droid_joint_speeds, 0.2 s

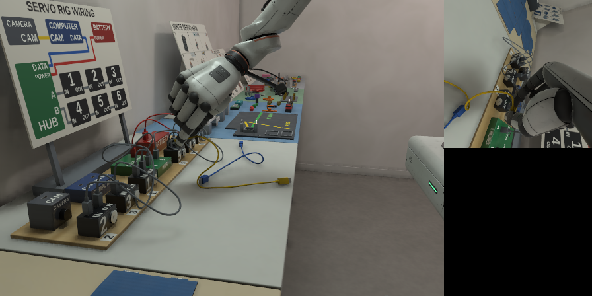R joints 20 26 113 -87 -51 19, 680 -58 122, 59 -10 -80, 19 98 2, 0, tips 30 55 176, 31 86 179, 8 53 98, -14 52 85, -30 52 79. Torso joints 584. Base. Camera 402 775 344, 21 -94 -28, -98 -22 1

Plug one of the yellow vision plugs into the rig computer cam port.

[0.13, 0.60, -0.78, -0.59, -0.56, 0.52, 1.00, 0.000, 0.000, 0.000, 0.000, 0.000, 0.000, 0.000, 0.000, 0.000, 0.000, 0.000, 0.000, 0.000, 0.000, 0.000, 0.000, 0.000, 0.000, 0.00]
